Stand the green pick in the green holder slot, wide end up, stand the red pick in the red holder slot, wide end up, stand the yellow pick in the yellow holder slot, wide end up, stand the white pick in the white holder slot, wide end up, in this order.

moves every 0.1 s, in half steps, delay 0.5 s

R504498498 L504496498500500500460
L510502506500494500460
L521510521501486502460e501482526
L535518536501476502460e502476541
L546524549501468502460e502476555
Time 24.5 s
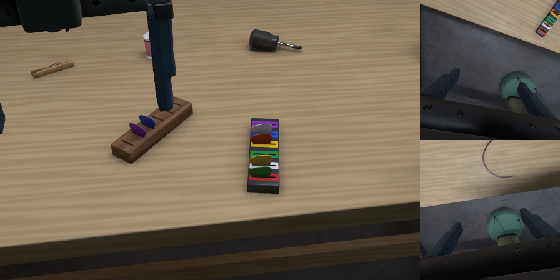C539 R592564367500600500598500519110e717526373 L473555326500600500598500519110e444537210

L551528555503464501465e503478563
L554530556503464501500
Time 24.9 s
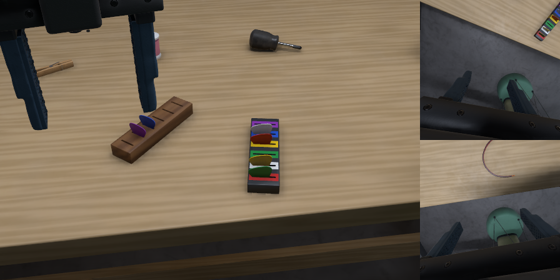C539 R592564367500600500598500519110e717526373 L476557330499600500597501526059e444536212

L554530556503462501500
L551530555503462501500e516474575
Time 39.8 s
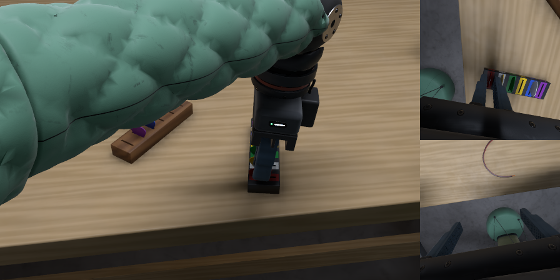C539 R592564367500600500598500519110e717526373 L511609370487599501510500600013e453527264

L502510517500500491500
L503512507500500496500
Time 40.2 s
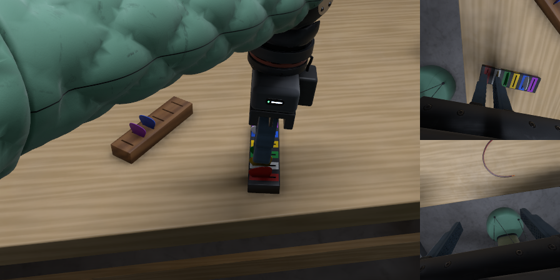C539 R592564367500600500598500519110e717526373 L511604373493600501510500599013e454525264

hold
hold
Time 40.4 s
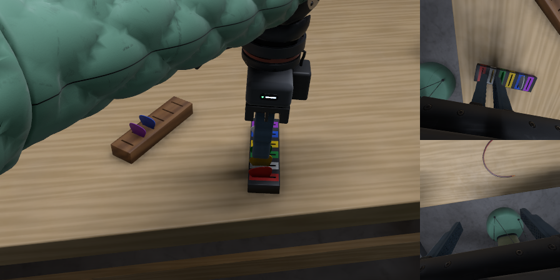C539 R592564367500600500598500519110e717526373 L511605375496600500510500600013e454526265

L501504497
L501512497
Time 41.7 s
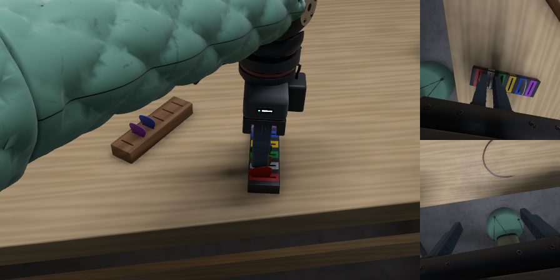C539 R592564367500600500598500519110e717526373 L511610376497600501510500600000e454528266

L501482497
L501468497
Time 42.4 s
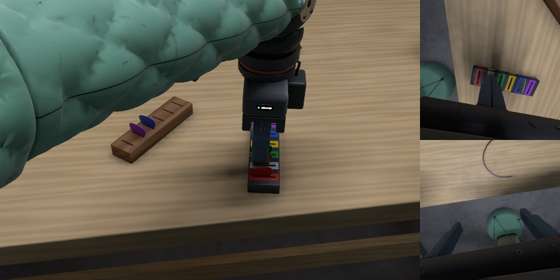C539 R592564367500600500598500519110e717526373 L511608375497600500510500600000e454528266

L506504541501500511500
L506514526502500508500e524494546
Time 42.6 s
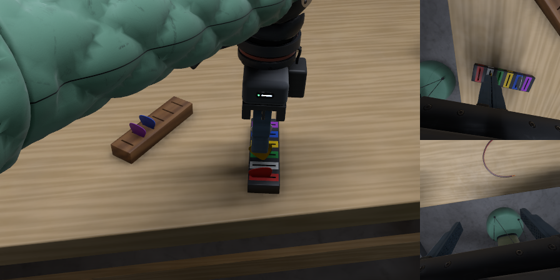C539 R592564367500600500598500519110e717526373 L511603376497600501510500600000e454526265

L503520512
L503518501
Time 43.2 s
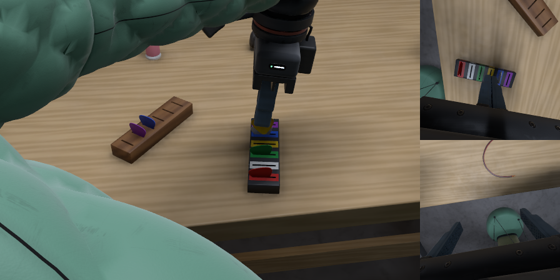C539 R592564367500600500598500519110e717526373 L513604386488599501509500600000e460521277

hold
L504496498
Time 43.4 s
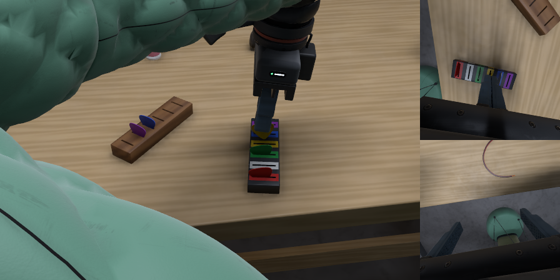C539 R592564367500600500598500519110e717526373 L512606386488599501509500600000e460522277

hold
hold
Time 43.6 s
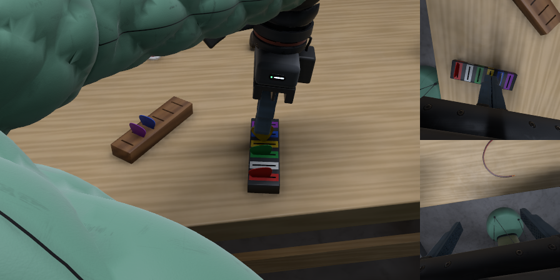C539 R592564367500600500598500519110e717526373 L513606386488599501509500600000e460522277

L501498497
L503500496
L504502498
L502504499
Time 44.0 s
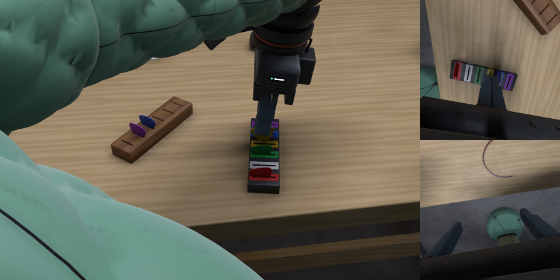C539 R592564367500600500598500519110e717526373 L513606386488599501509500600000e460523277

L502506499
L501508497
L503504496
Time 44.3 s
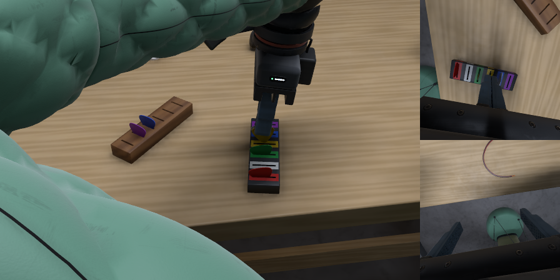C539 R592564367500600500598500519110e717526373 L513607386488599501509500600000e460523277

L504502498
L502498499
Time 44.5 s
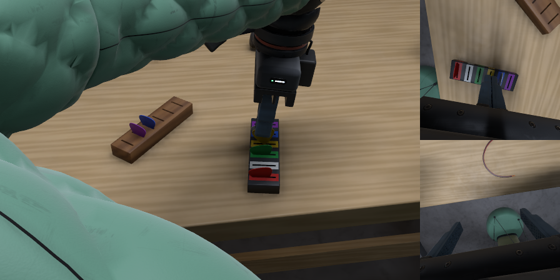C539 R592564367500600500598500519110e717526373 L513607386488599501509500600000e460523277

hold
hold
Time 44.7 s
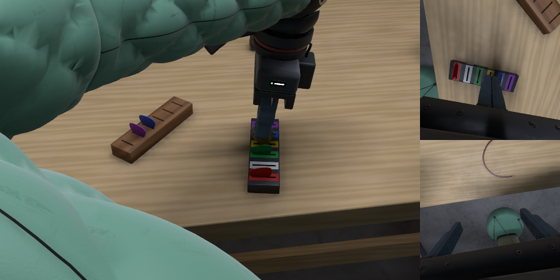C539 R592564367500600500598500519110e717526373 L513609386488599501509500600000e460524277

hold
L504496498500500500513
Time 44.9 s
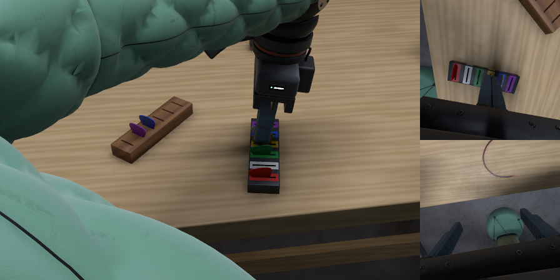C539 R592564367500600500598500519110e717526373 L513609386488599501509500600000e460524278

hold
hold
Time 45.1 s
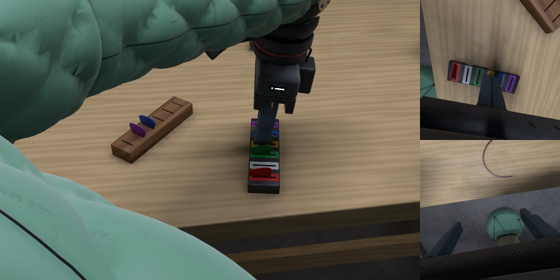C539 R592564367500600500598500519110e717526373 L513610386488599501509500600000e460524278

hold
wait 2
L501480497
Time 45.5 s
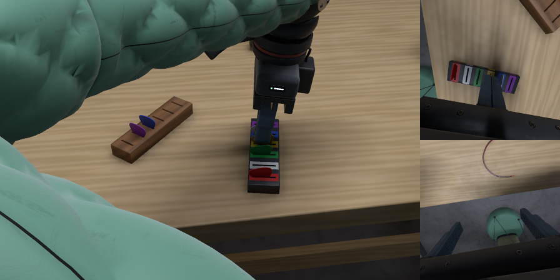C539 R592564367500600500598500519110e717526373 L513610386488599501509500600003e460524278

L502466499
L503466505499502498500
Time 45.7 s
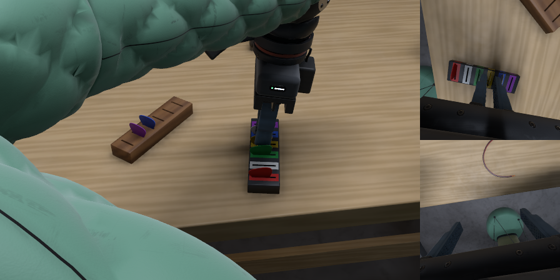C539 R592564367500600500598500519110e717526373 L513610386488599501509500600013e460524278

L502478514499502494500
L501492521499500489500e508508521
L502502523498500487500e509510524
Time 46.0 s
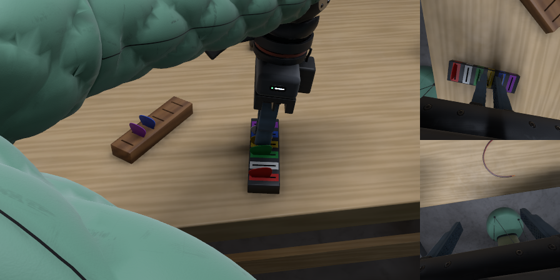C539 R592564367500600500598500519110e717526373 L513609386488599501509500600013e460524278

L502508517499500489500
L502512508
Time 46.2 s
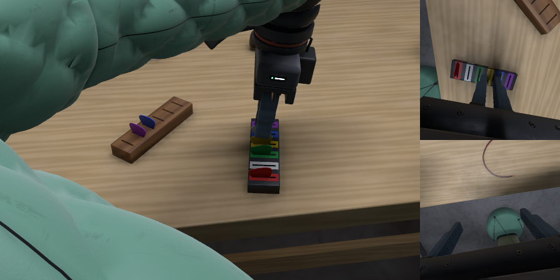C539 R592564367500600500598500519110e717526373 L513605386488599501509500600013e460523277

hold
hold
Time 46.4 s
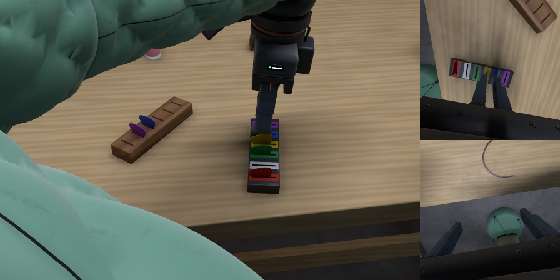C539 R592564367500600500598500519110e717526373 L513604389491600501510500600013e460523277

hold
L502508499
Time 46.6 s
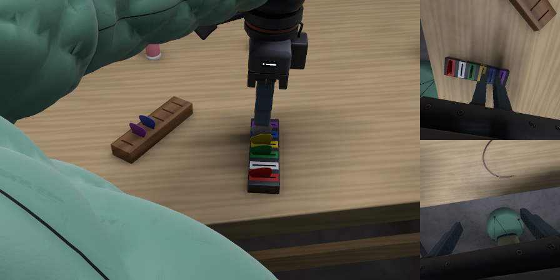C539 R592564367500600500598500519110e717526373 L513605391496600500510500600013e460523279

L502516499
L501514497
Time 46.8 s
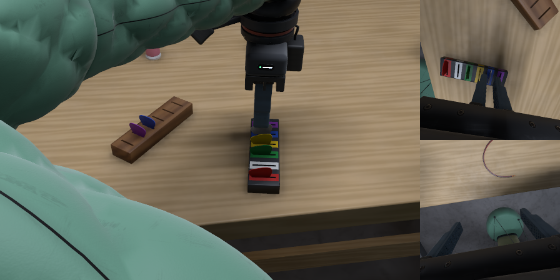C539 R592564367500600500598500519110e717526373 L513607392497600500510500600013e460525279

L502506499
hold
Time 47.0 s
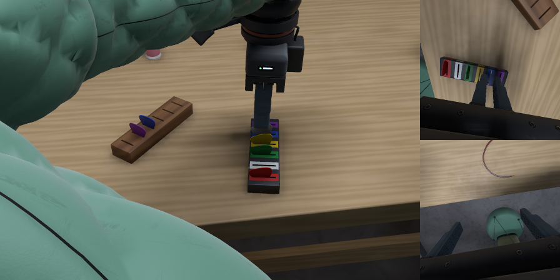C539 R592564367500600500598500519110e717526373 L513606392497600501510500600013e460525279

hold
L503496496500500500487
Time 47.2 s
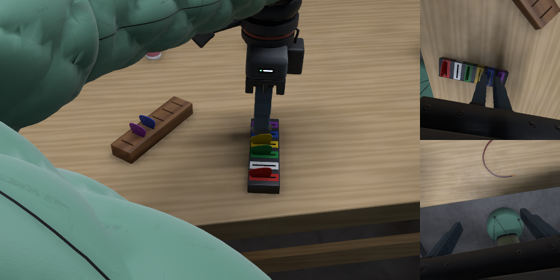C539 R592564367500600500598500519110e717526373 L513609392497600500510500600013e460526280

hold
L502496499
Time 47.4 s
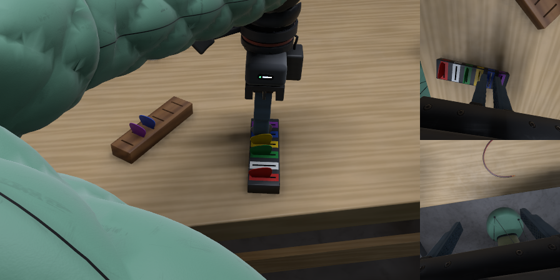C539 R592564367500600500598500519110e717526373 L513610392497600500510500600013e460526280

hold
hold
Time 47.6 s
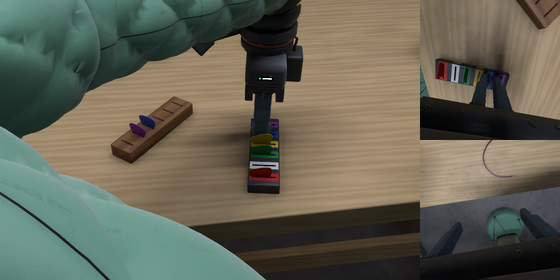C539 R592564367500600500598500519110e717526373 L513610392497600500510500600013e460526280

hold
L501482497
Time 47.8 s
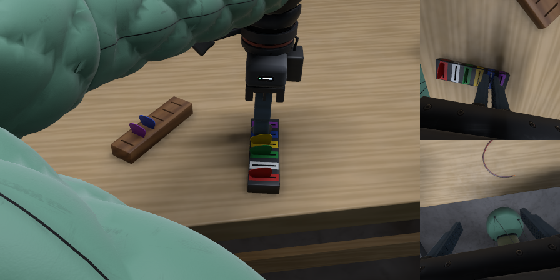C539 R592564367500600500598500519110e717526373 L513610392497600500510500600000e460526280

L501468497
L502458495e507486505
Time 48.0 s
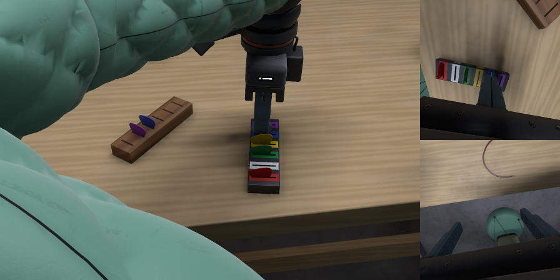C539 R592564367500600500598500519110e717526373 L513610392498600500510500600000e460526280

L503456488501500502500
L501464464501500506500
L496480442501500511500
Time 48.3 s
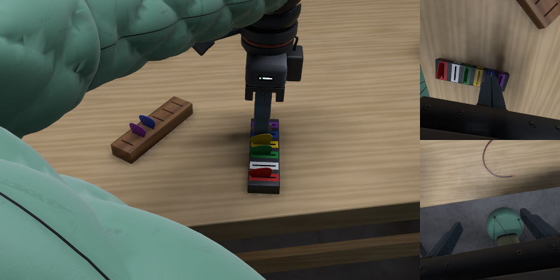C539 R592564367500600500598500519110e717526373 L513610392498600500510500600000e460526280

L496496431501500511500
L497504433501500511500e485504469
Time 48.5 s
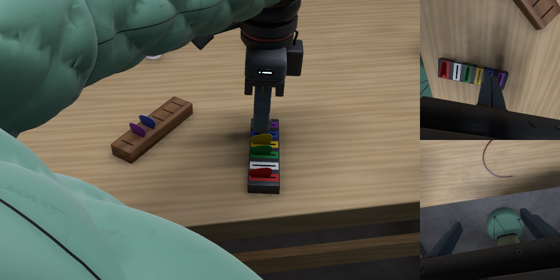C539 R592564367500600500598500519110e717526373 L513606392498600500510500600000e460524279

L499516456500500509500e495502489
L501522479
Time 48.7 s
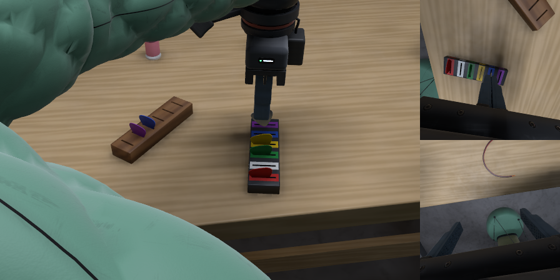C539 R592564367500600500598500519110e717526373 L513602390496600501510499600000e459523276

L504520494
L504512498
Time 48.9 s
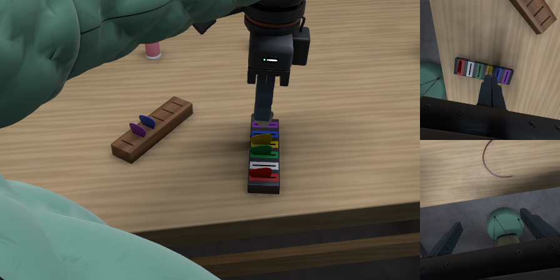C539 R592564367500600500598500519110e717526373 L512601385493600501510499600000e458523273

L502506499
L502502499
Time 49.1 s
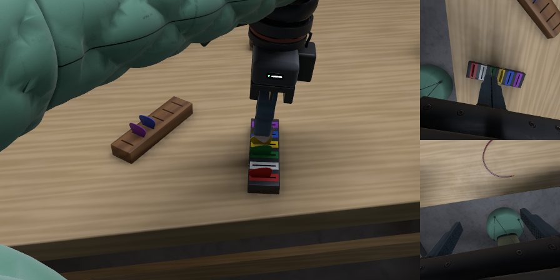C539 R592564367500600500598500519110e717526373 L512602376489599502510499600000e455523267

hold
hold
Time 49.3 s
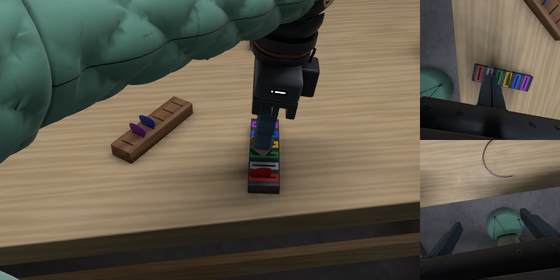C539 R592564367500600500598500519110e717526373 L512604375488599502510500600000e455523267

L504500498
L504502498
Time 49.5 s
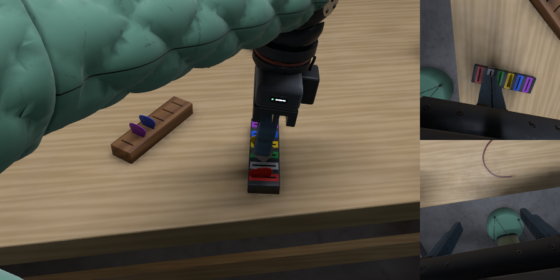C539 R592564367500600500598500519110e717526373 L512606375488599501510500600000e455524268

L502504499
L502504499
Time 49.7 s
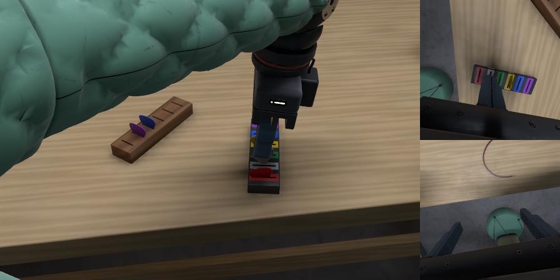C539 R592564367500600500598500519110e717526373 L511607375488599501510500600000e455524268

L501506497
L501506497
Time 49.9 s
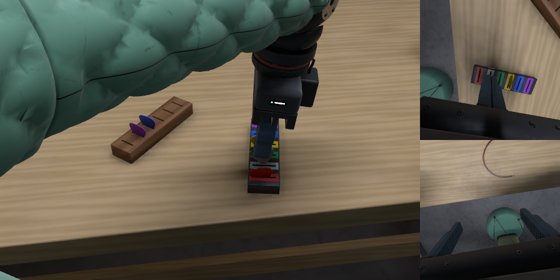C539 R592564367500600500598500519110e717526373 L512607375488599501510500600000e455524268

L502506499
L504502498
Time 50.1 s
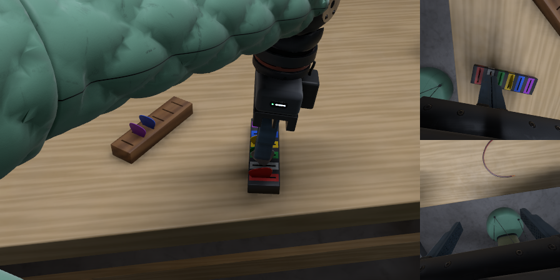C539 R592564367500600500598500519110e717526373 L512608375488599501510500600000e455525268

hold
hold
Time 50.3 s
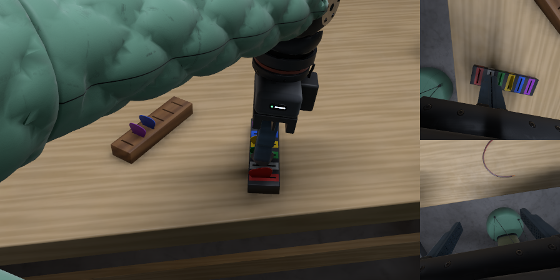C539 R592564367500600500598500519110e717526373 L512609375488599501510500600000e455525268

L502498499
hold
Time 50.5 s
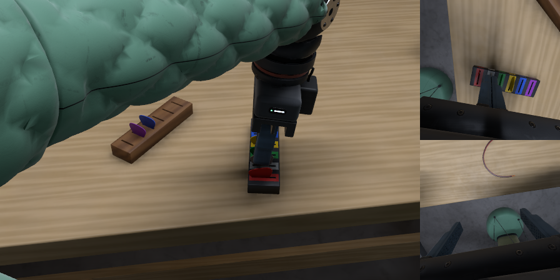C539 R592564367500600500598500519110e717526373 L512609375488599501510500600000e455525268

L502498499500500500513
hold
hold
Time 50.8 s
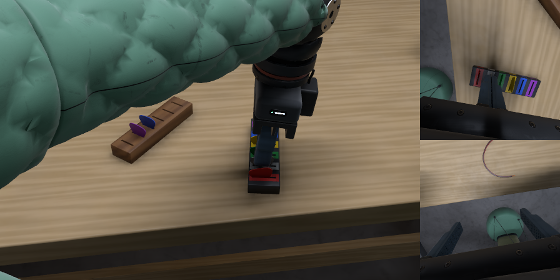C539 R592564367500600500598500519110e717526373 L512610375488599501510500600000e455526268

hold
L502494499
L503482496
L503466496
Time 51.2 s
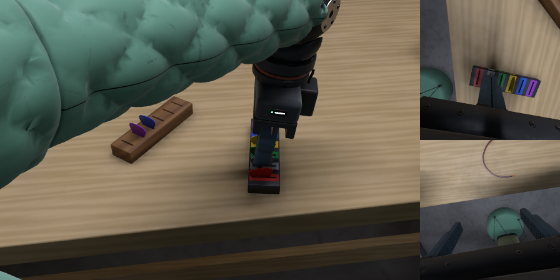C539 R592564367500600500598500519110e717526373 L512610375488599501510500600000e455526269

L502442499e506480504
L502422499e507474501
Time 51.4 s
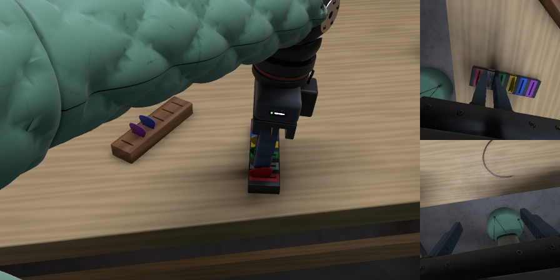C539 R592564367500600500598500519110e717526373 L512610375488599501510500600013e455526269

L504414498e510472502
L503420496
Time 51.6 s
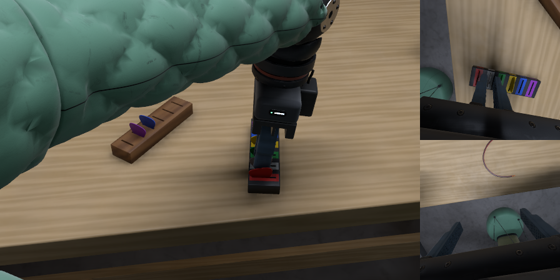C539 R592564367500600500598500519110e717526373 L512609375488599501510500600013e455526268

L502434499
L502456499
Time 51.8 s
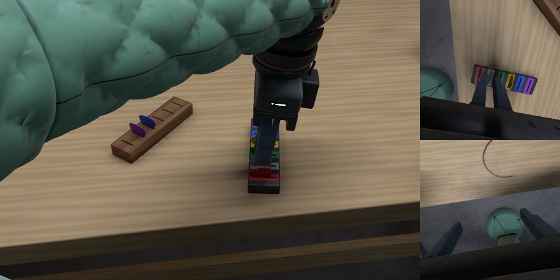C539 R592564367500600500598500519110e717526373 L512604375488599501510500600013e455524267

L502476499
hold
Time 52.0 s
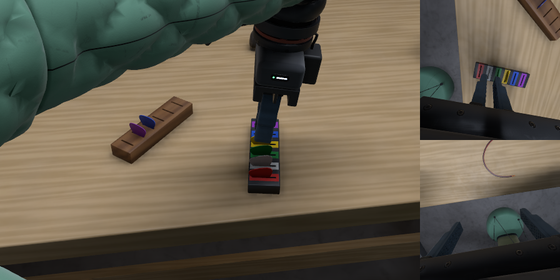C539 R592564367500600500598500519110e717526373 L512595375488599502510500600013e456520266

hold
hold
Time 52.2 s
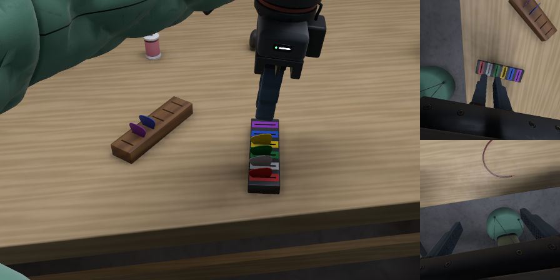C539 R592564367500600500598500519110e717526373 L512589375488599502510500600013e456519265

hold
hold
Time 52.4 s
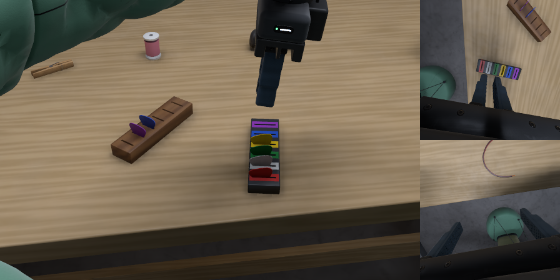C539 R592564367500600500598500519110e717526373 L512585375488599502510500600013e456518265

hold
hold
